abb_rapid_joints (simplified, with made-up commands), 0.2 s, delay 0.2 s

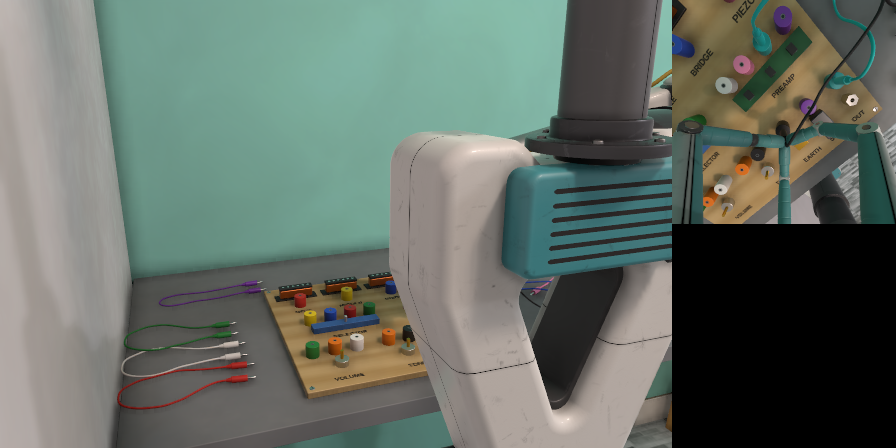R joints 103 49 -113 125 86 -74 -120, 490 -178 43, 0 -1 -100, -96 -27 1, 1, tips 0 -5 165, 8 5 167, -5 3 167. Torso joints 334. Base. Camera -292 259 516, 91 -28 -31, -29 -96 -1
MoveAbsJ [103.0,49.5,-113.1,125.2,86.4,-74.3,-120.5], v10, fine, tool0;
g_MoveTo 1.4;
Set_thumb [0.0,-5.4,165.3];
Set_index [8.3,5.2,167.3];
Set_middle [-4.9,3.5,166.7];
Set_torso [333.8];
Set_base [0.0,0.0,0.0];

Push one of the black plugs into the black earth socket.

MoveAbsJ [101.8,48.3,-114.1,123.8,85.4,-72.9,-120.6], v30, fine, tool0;
g_MoveTo 33.4;
Set_thumb [0.0,18.0,147.5];
Set_index [-22.7,-13.1,142.5];
Set_middle [24.0,-13.3,142.2];
Set_torso [336.8];
Set_base [0.1,0.0,0.0];
